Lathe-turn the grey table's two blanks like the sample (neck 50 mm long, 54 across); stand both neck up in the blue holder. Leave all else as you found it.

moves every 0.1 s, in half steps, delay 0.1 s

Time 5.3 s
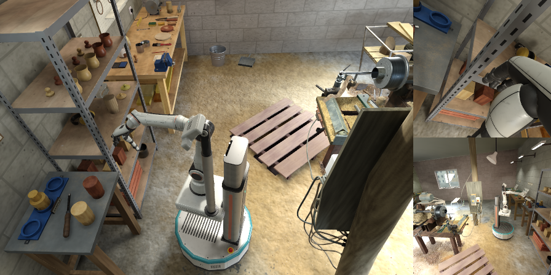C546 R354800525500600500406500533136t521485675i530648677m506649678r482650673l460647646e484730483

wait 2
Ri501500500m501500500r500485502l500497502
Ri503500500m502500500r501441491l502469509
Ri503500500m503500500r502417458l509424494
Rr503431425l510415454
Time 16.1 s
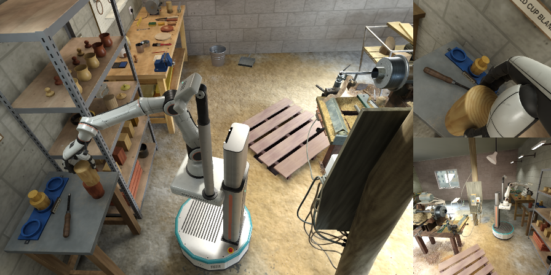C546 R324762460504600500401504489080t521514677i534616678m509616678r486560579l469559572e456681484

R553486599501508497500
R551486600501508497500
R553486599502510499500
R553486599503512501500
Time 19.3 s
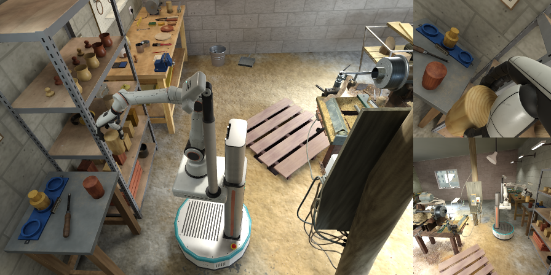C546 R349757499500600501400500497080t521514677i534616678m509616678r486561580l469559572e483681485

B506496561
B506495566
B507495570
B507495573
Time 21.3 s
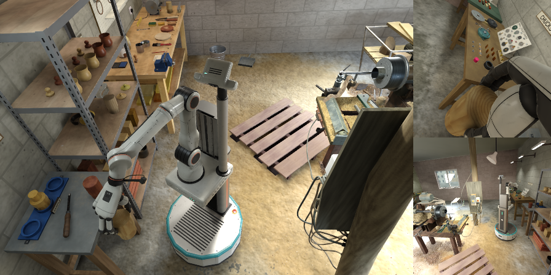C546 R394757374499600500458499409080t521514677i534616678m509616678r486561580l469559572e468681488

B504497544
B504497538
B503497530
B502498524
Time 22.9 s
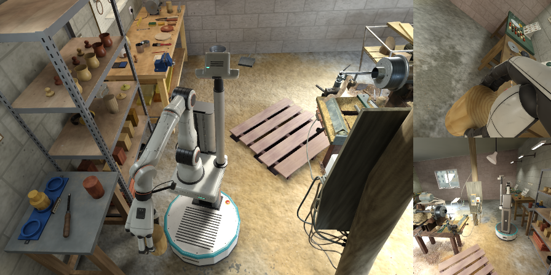C546 R436757357499600499493499400080t521514677i534616678m509616678r486561580l469559572e463681489

B496494563
B496493568
B496492573
B496491575
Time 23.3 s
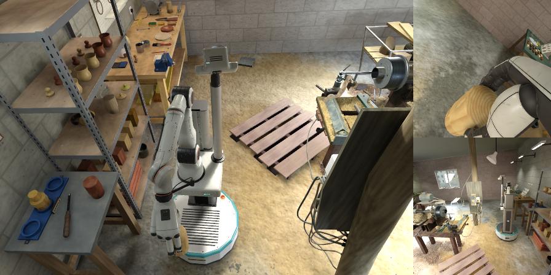C546 R458757356499600499511499401080t521514677i534616678m509616678r486561580l469559572e462681491

B495491577
B495491580
B495491583
B496491582
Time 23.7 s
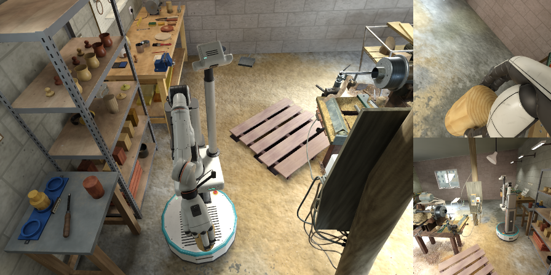C546 R491757363499600499538499407080t521514677i534616678m509616678r486561580l469559572e458681494

B496491582
B495491582
B495492581
B495492580
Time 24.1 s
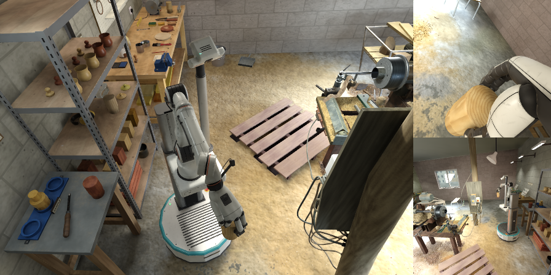C546 R519757377500600499560499420080t521514677i534616678m509616678r486561580l469559572e454681495

B496492578
B496491575
B496492572
B496493567
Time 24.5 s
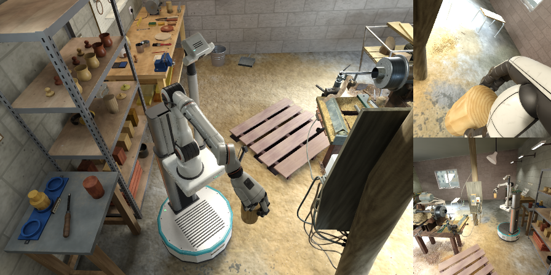C546 R539757393500600499575499434080t521514677i534616678m509616678r486561580l469559572e451681495

B496494562
B496494558
B497494551
B497495545
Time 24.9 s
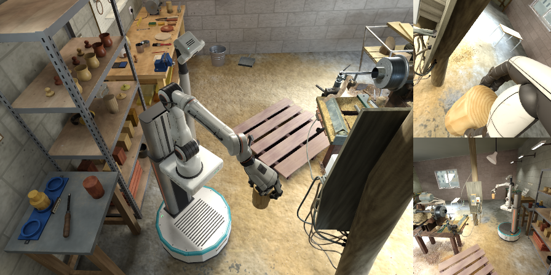C546 R554757412500600499587499450080t521514677i534616678m509616678r486561580l469559572e448681495

B498496540
B498497532
B498497525
B499498518
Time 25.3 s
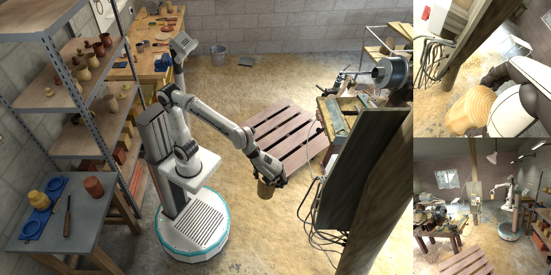C546 R561757424500600499591499459080t521514677i534616678m509616678r486561580l469559572e446681495

B500499511
B500500505
B502503507
B505507515
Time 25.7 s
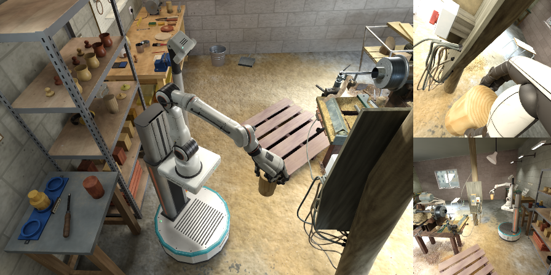C546 R563757427501600499592499462080t521514677i534616678m509616678r486561580l469559572e446681495

B509513526
Rt503531496i499485498m499485497 B513518536
B517523545
B520527554
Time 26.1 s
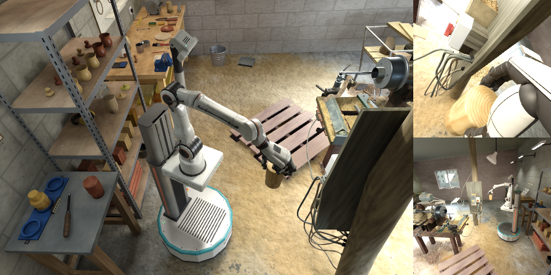C546 R578757443501600499596499472080t522514677i534616678m508615678r486561580l469559572e455681499

R501496502 B521530560
B523534568
B524537573
B526539577
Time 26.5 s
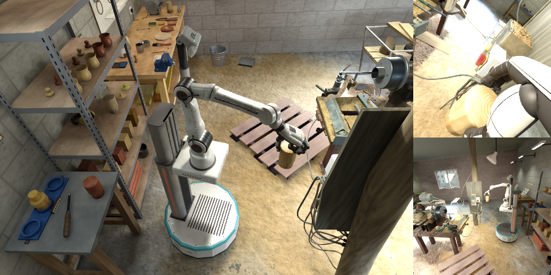C546 R602757478501600499600499492080t522514677i534616678m508615678r486561580l469559572e470681508

B526539578
B526539578
B526539579
Rt501531496m500485498 B526539577
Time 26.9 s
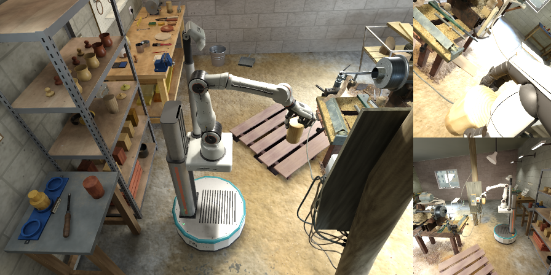C546 R620757526501600499599499516080t522514677i534616678m508615678r486561580l469559572e485681523

B524536571
B523534568
B521531562
B519527555
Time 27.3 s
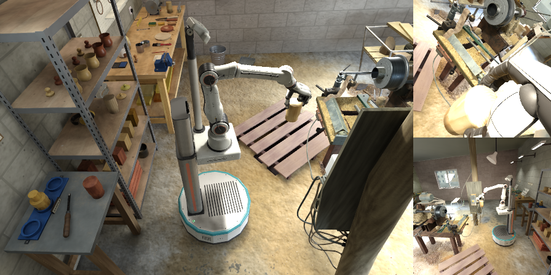C546 R627757570501600499593499536080t522514677i534616678m508615679r486561580l469559572e495681539

B515522545
B513517536
B510513527
B506508516
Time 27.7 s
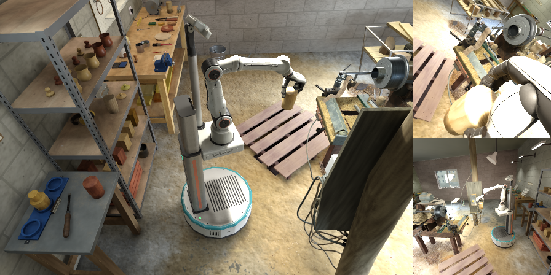C546 R626757593501600499589499546080t522514677i534616678m508615679r486561580l469559572e498681547

B502503506
hold
hold
hold
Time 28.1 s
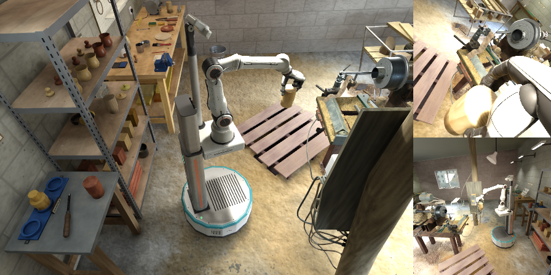C546 R626757596501600500588499547080t522514677i534616678m508615679r486561580l469559572e499681549

Rt500531496i499485499
hold
hold
B501500500
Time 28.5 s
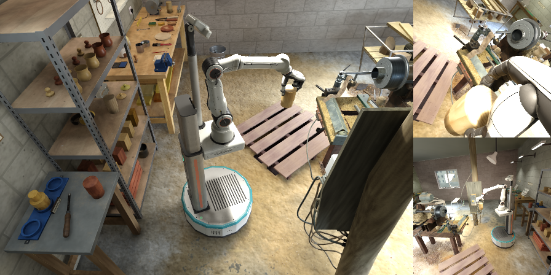C546 R626757596501600500588499547080t521514677i534616678m508616679r486561580l469559572e499681549

B506499503
B516497508
B528495513
B538494517
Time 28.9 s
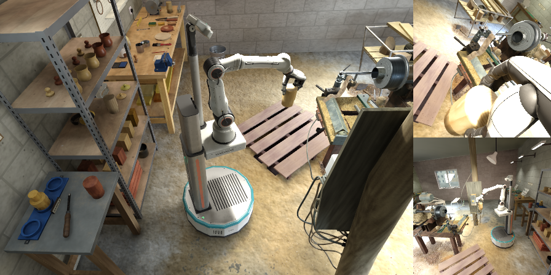C546 R631757600502600500587499549080t521514677i534616678m508616679r486561580l469559572e505681550

B546493521
B554491525
B559491527
B563491529
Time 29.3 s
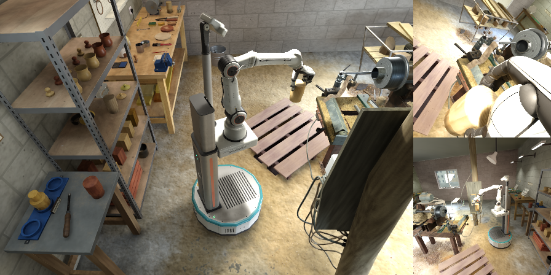C546 R650757613501600500583499555080t521514677i534616678m508616679r486561580l469559572e528681555

B564490530
B563490530
B561491528
B558491526
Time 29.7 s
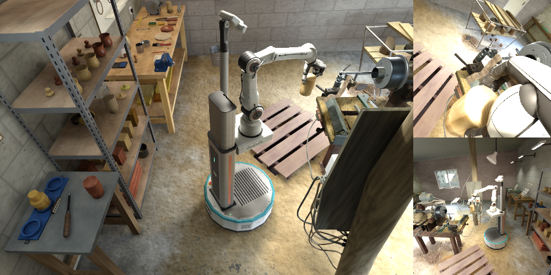C546 R669757630501600500579499562080t521514677i534616678m508616679r486561580l469559572e549681561

B552492524
B545493522
B536494517
B526495512
